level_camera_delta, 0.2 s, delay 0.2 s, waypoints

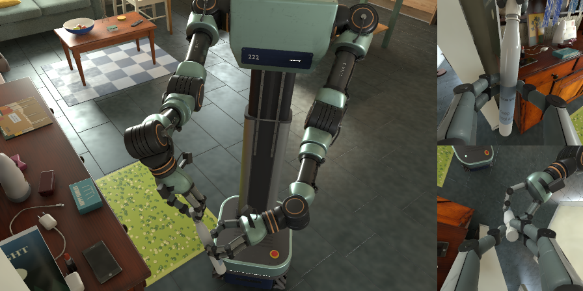R -56 684 542, 38 92 -8, 84 -38 -40, 5, tips 0 -13 145, 12 7 146, -12 11 146. L -13 795 532, -94 27 -21, -18 14 97, 21, tips 0 16 143, 12 -21 147, -12 -22 147. Camera 1889, 1 65 76, 100 -1 0

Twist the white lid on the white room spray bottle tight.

R499500501508518499495t500525486i500482491m500474487 L500500501500500500486t500477489i500524490m500524490
